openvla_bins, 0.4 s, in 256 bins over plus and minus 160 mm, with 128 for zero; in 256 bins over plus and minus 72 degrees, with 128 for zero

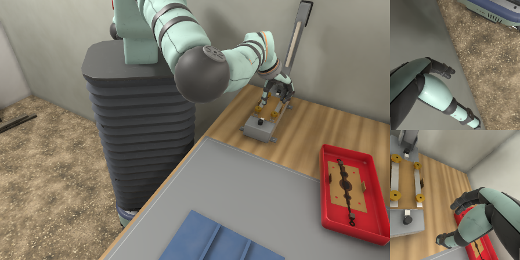R 242 -90 785, -3 77 64, 96 -15 23, 50, tips 13 8 105, 20 70 105, 6 70 105. L -350 -144 1509, -75 38 55, -66 -49 -57, 81, tips 13 10 103, 18 -89 104, 3 -89 105. Base. Camera 1366, 3 -77 -64

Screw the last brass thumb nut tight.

done
